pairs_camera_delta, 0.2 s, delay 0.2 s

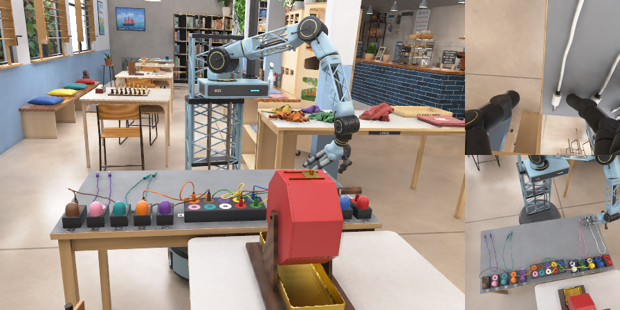R 478 74 1762, -6 74 68, -99 4 -13, 74, tips 0 -49 175, 30 125 157, 0 49 178, -30 125 157. Base. Camera 614, 4 -95 -31

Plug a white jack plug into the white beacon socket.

position x=-13 y=+10 z=+8 rotation rx=-0.5 ry=-1.5 rz=+4.6 grip=-31 thumb thumb_x=+0 thumb_y=+16 thumb_z=-17 index index_x=+0 index_y=+0 index_z=+1 middle middle_x=+0 middle_y=-16 middle_z=-18 ring ring_x=+0 ring_y=+0 ring_z=+0 | base forward=+0 left=+0 turn_left=+0.0
